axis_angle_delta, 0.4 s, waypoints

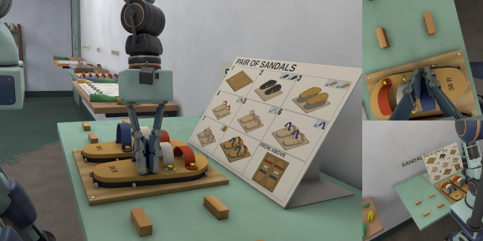R 320 -235 53, 0 -18 -98, -100 2 0, 11. Base. Camera 122 -788 283, 42 88 -23, 91 -42 5

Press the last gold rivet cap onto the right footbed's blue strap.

position: 0.1 0.2 0.0; rotation: 0.64 -0.11 0.76 0.7; gripper: 2.2
base: 0.0 0.0 0.0
